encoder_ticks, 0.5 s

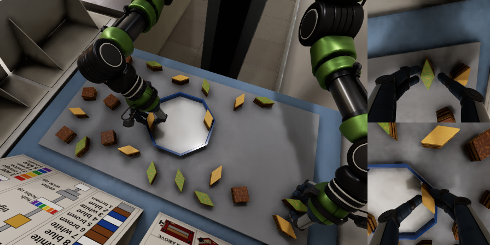R joints -7 19 82 40 -97 98, 574 -86 56, 0 -1 -100, 9 -100 1, 18, tips 0 -20 145, 12 11 147, -12 18 146. L joints 19 22 74 23 -63 143, 644 379 41, 0 0 -100, 97 -22 0, 35, tips 0 26 145, 12 -25 146, -12 -26 146. Torso joints 735. Base. Camera 783 116 587, -41 -17 -90, -39 92 0
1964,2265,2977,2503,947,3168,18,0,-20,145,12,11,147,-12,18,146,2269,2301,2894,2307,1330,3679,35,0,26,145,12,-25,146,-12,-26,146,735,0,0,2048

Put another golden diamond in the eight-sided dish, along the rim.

1964,2264,2962,2502,959,3157,2,0,-18,145,12,8,146,-12,16,146,2269,2302,2892,2307,1331,3679,33,0,24,145,12,-23,146,-12,-23,146,735,0,0,2048
